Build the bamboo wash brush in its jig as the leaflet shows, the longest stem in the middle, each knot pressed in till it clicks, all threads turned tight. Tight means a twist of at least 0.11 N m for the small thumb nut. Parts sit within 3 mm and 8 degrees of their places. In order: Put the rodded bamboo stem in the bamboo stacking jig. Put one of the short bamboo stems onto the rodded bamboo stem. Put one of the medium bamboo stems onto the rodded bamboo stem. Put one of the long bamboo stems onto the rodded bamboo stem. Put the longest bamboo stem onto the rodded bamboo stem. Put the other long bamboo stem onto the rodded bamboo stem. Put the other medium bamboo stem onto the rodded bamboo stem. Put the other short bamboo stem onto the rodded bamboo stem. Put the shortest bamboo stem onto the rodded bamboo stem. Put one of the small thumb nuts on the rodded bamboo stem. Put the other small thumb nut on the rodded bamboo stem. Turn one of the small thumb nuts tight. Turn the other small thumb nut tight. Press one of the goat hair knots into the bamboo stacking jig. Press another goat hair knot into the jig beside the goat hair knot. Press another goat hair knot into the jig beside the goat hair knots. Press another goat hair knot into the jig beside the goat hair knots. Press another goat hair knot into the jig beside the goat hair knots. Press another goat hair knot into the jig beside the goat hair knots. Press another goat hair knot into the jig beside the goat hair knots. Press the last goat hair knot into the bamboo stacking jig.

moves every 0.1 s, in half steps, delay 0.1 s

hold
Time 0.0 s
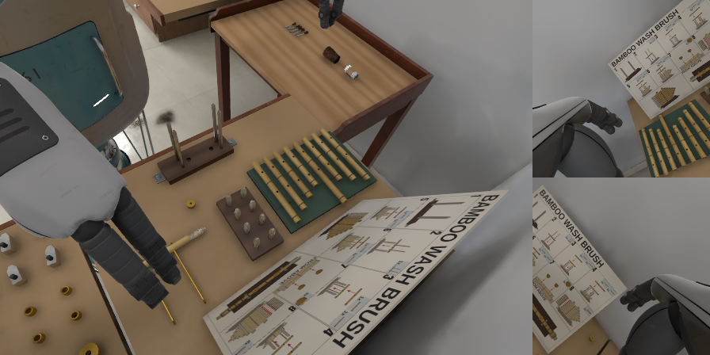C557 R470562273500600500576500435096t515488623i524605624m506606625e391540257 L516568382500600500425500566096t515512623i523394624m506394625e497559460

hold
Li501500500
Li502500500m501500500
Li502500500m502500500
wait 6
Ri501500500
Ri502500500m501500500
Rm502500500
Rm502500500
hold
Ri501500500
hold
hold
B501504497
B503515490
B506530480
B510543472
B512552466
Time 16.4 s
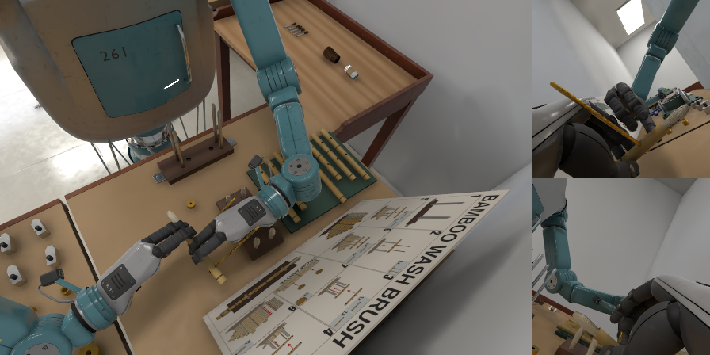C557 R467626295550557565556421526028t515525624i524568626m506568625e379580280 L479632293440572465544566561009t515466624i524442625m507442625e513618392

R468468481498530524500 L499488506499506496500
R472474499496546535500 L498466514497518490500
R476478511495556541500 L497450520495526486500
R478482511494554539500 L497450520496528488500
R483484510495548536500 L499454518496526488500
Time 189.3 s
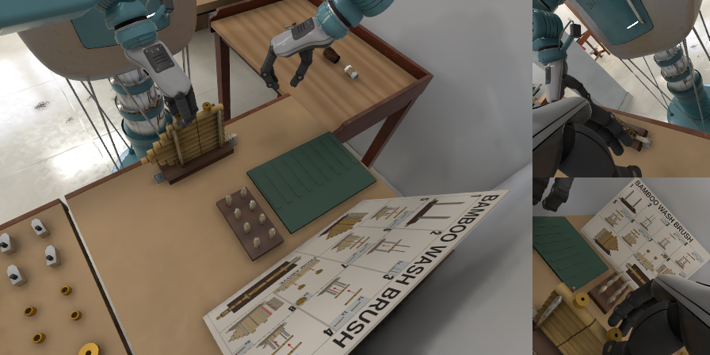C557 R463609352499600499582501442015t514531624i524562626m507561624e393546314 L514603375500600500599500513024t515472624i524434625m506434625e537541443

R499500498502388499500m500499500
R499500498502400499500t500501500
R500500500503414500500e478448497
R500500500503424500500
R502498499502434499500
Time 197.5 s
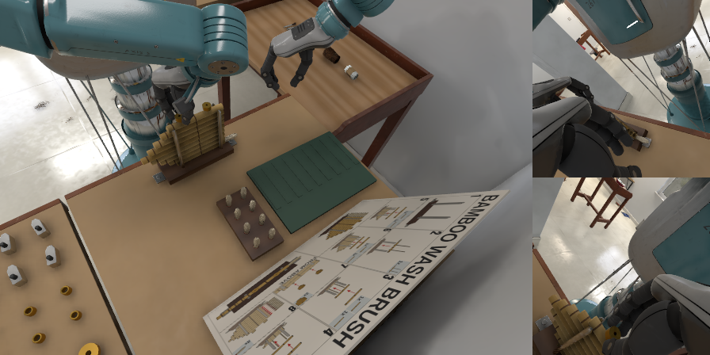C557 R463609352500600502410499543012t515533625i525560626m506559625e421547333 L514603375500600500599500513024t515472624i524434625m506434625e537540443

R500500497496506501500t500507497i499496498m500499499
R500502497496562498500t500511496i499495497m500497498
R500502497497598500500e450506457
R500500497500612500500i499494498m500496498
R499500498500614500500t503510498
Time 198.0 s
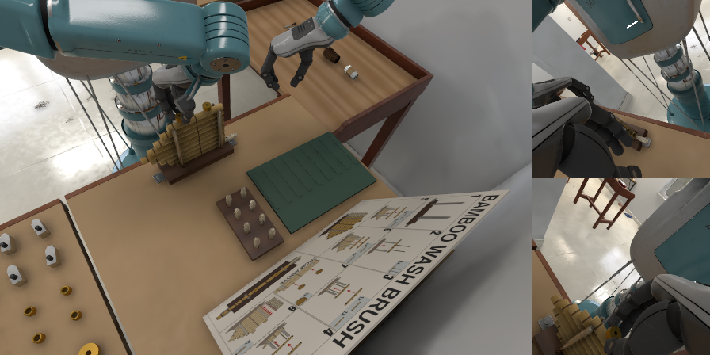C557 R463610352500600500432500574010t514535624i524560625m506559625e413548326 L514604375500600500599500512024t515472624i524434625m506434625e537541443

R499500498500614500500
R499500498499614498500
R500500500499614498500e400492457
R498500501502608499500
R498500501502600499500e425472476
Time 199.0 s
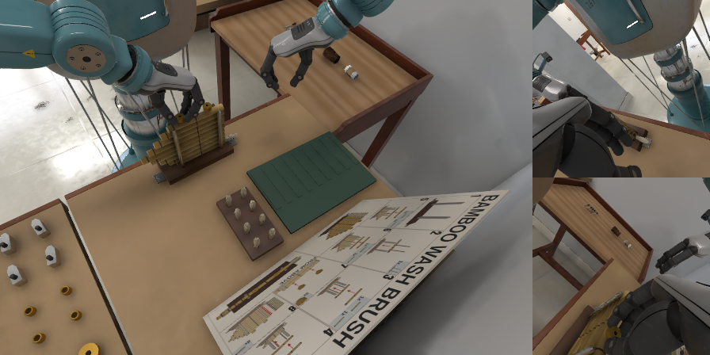C557 R463610351499600499588501548010t514535625i525559625m506559624e380538311 L514603375500600500599500513024t515472624i524434625m506434625e537541443

R500500503500572500500
R501500502500576500500t504510496e506534501
R501500502500588500500
R503500500499602498500
R503500500499612498500e577542522
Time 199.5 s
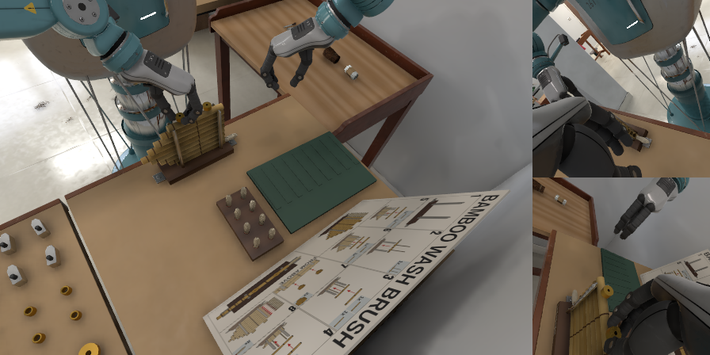C557 R462610352499600500595501468010t515535624i525559625m506559624e385547312 L514603375500600500599500513024t515472624i524434625m506434625e537540443

R503500500499614498500
R503500500498614501500e601538544
R501502502500614503500e603508550
R500500500497590502500e581486542
R500500500497546502500
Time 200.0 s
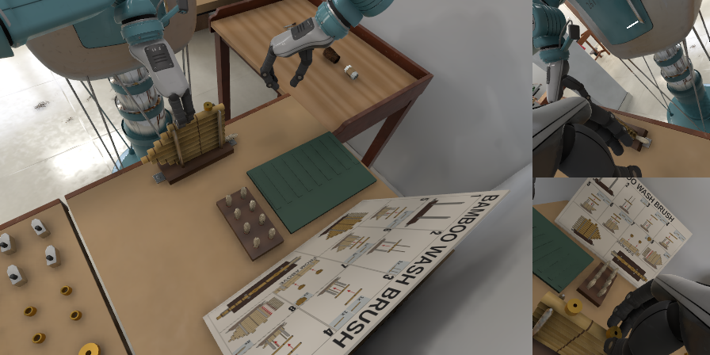C557 R463610352501600501533501405010t515534624i525559625m506559624e408552323 L514603375500600500599500512024t515472624i524434625m506434625e537540443

hold
hold
Rt504509498i498495499m500498500
R500500500t502505499i499498499m500499500
Rt499500500i500499500m500500499
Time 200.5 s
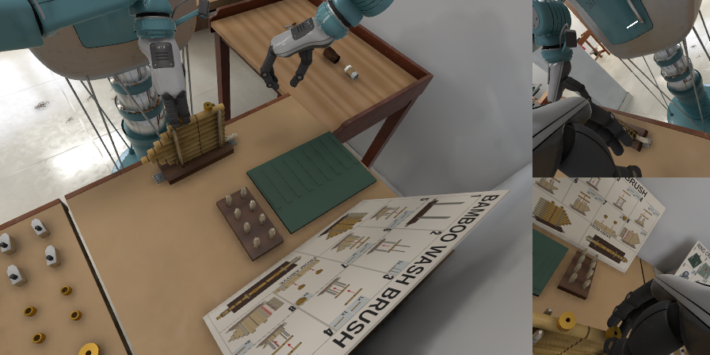C557 R463610352500600500521500402010t515534624i524560625m506559625e409552324 L514603375500600500599500512024t515472624i524434625m506434625e537540443

Rt500499500i501501500m500501500
Rt500499500i500501500m500502500
Rt500498500i500502500m500502500
hold
hold
hold
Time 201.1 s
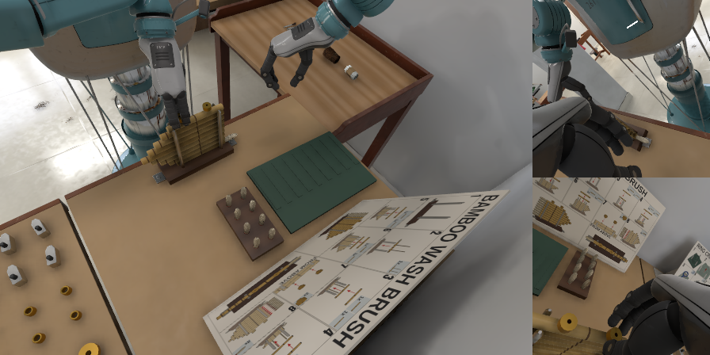C557 R463610352500600500521500402016t514531624i525562625m506562624e409552324 L514603375500600500599500513024t515472624i524434625m506434625e537540443

R500500500500476500500e486482488
R499500498500432500500
R499498498500398500500e425456454
R499498498500388500500i500501500
R499500498503386500500e404462462
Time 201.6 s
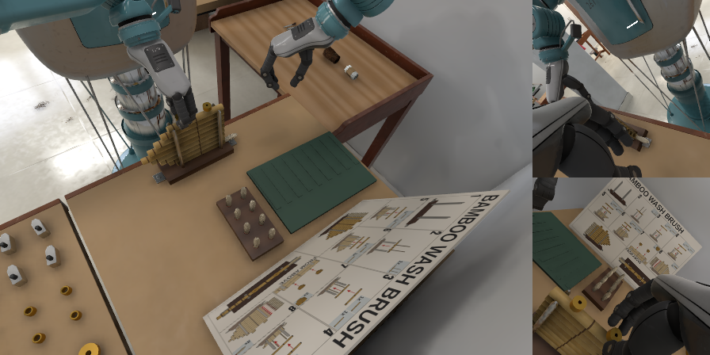C557 R463610352499600499575500434016t514531624i525562625m506562624e396544316 L514604375500600500599500513024t515472624i524434625m506434625e537541443

R497500500503386500500t501500500
R497498500502394499500t501499500i499501500m500501501e434456485
R499500498502408499500
R500500500503416500500e500428507
R502500499503430500500m500501500
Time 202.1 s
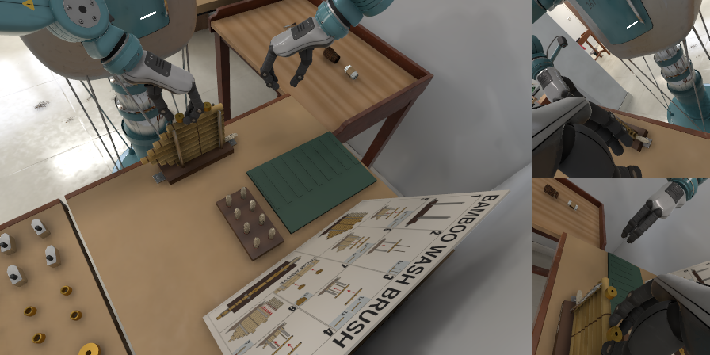C557 R462610352498600499598502521018t515530624i524564625m506563625e384530312 L514603375500600500599500513024t515472624i524434625m506434625e537540443

R503496498502446499500e530434517
R505498496500456497500e512482506
R503498498499458498500
R499502498500456500500e480574483
R500500500501446502500e488594487
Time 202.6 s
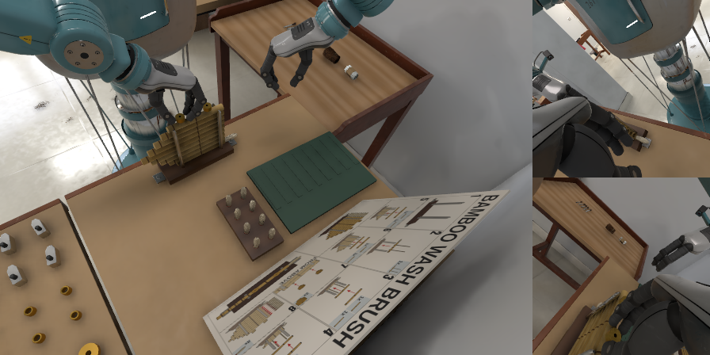C557 R463609352500600499580501561019t515530624i524564625m506564625e385530313 L514604375500600500599500512024t515472624i524434625m506434625e537540443

R499502498501424502500e508600497
R500500500500406500500
R501500502500394500500
R503500500500390500500
R503500500500386500500e598510544
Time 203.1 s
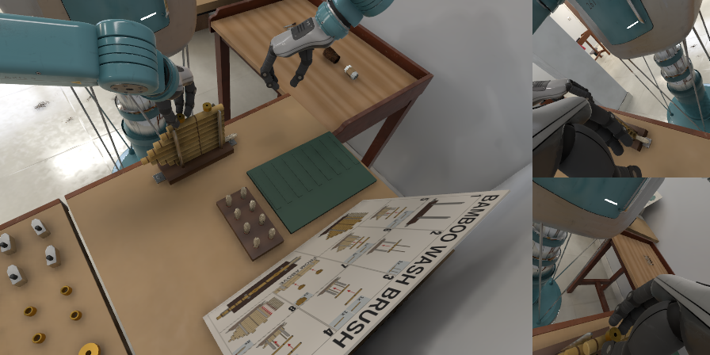C557 R463609352500600500507500600019t515530624i524564625m506564625e397548316 L514603375500600500599500513024t515472624i524434625m506434625e537541443

R501500502500386500500
R501500502497386500500e595488556
R502502499496386501500t500503500i500496500m500497500e587480560
R503502498496386501500t500505500i500495500m500495500
R502502499496396501500i500494500e552500546
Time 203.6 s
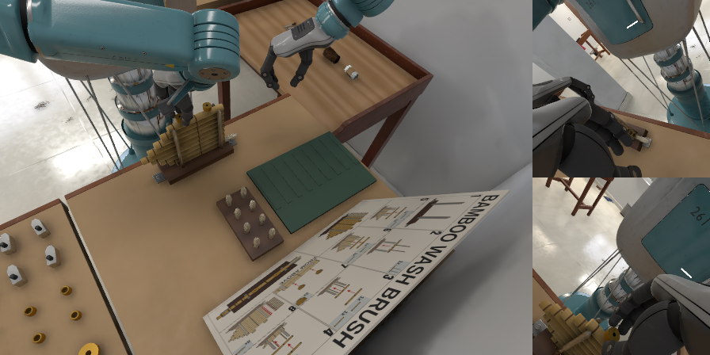C557 R463609352500600502417499556014t515532624i524561626m506561625e419546331 L514603375500600500599500513024t515472624i524434625m506434625e537540443

R500502497496438501500t500501500i500499500m500500499
R500500497497488500500t500504498i499497498m500500499
R500500497497546500500t501508497i499495498m500498499e482500483
R500502497497590500500
R500500497497610500500
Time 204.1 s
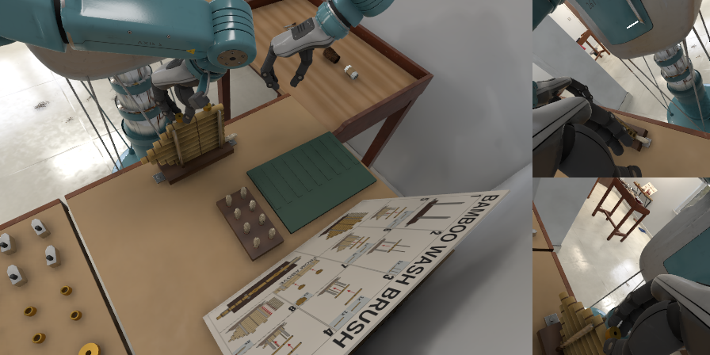C557 R463610352500600500421500561011t515534624i524560625m506559624e418548330 L514603375500600500599500513024t515472624i524434625m506434625e537541443

R499500498500614500500t502508498i499495498m500497499
R499500498500614500500e411508444
R499500498500614500500i499494498m500497499
R497500500499614498500e400490453
R498500501499612498500
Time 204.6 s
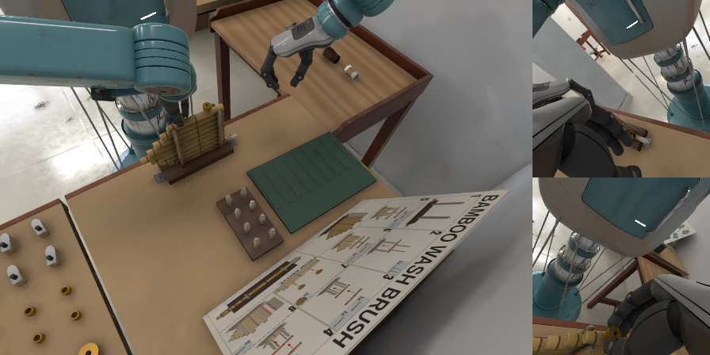C557 R463610352499600499513501599010t515534624i524560625m507559624e395549316 L514603375500600500599500513024t515472624i524434625m506434625e537541443

R498500501502604499500
R500500500500596497500e436460481
R500500500500584497500
R498500501502572499500
R498500501502564499500e493458500
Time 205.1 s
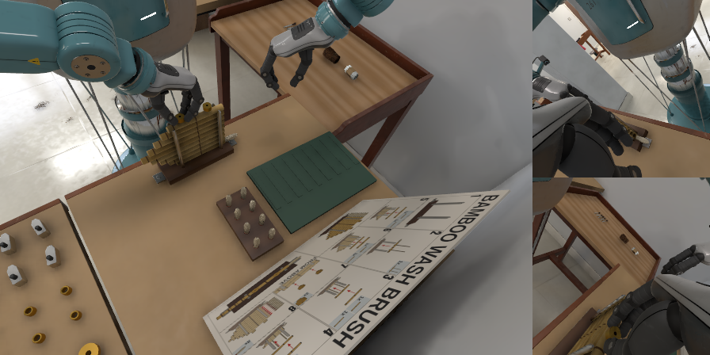C557 R463610351500600499583501556010t515534624i525559625m507559624e381540311 L514603375500600500599500513024t515472624i524434625m506434625e537541443

R498500504500562500500
R498500504500568500500
R500500503500576500500
R501500502500582500500
R501500502500596500500t504509498m499497499e540546510
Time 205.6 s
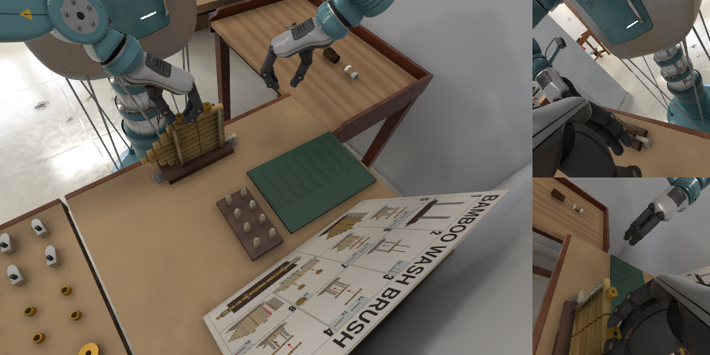C557 R462610352499600500600501495010t514534624i524559625m507559624e381543311 L514603375500600500599500513024t515472624i524434625m506434625e537540443

R503500500499608498500
R504500502499614498500e589542528
R501500502499614498500
R501500502498614501500e602522549
R501500502500604503500e597488550
